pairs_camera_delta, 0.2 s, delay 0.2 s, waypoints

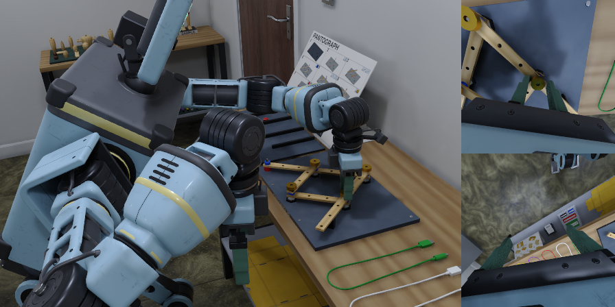R 19 156 783, 8 88 47, 3 -48 88, 110. L 289 92 1219, 8 88 48, -2 48 -88, 35. Base. Camera 744, -8 -87 -48

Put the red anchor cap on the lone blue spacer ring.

R: position x=+0 y=+0 z=+0 rotation rx=+0.3 ry=-0.1 rz=+0.1 | L: position x=-4 y=-24 z=-3 rotation rx=-0.1 ry=+0.0 rz=-0.1 | base forward=+0 left=+0 turn_left=+0.0
